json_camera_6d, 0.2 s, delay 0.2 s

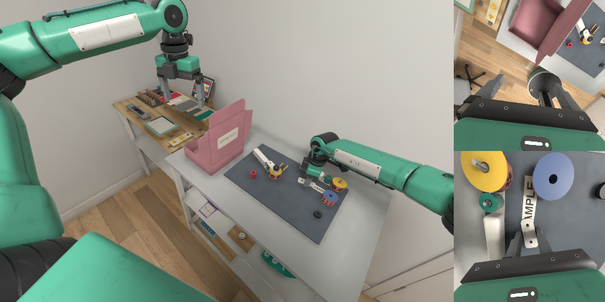R 341 128 777, 0 74 67, -46 60 -66, 32. L -131 -157 556, 0 74 67, 92 27 -30, 110. Base. Camera 638, 0 -74 -67
{"right": {"position": [0.341, 0.128, 0.777], "rotation": [0.890, 0.304, -0.340, -0.456, 0.598, -0.660], "gripper": 0.032}, "left": {"position": [-0.131, -0.157, 0.556], "rotation": [0.400, -0.613, 0.681, 0.916, 0.266, -0.299], "gripper": 0.110}, "base": [0.000, 0.000, 0.000]}

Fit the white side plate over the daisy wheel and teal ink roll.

{"right": {"position": [0.341, 0.123, 0.772], "rotation": [0.890, 0.304, -0.340, -0.456, 0.598, -0.659], "gripper": 0.019}, "left": {"position": [-0.131, -0.157, 0.556], "rotation": [0.400, -0.614, 0.681, 0.916, 0.267, -0.298], "gripper": 0.110}, "base": [0.000, 0.000, 0.000]}
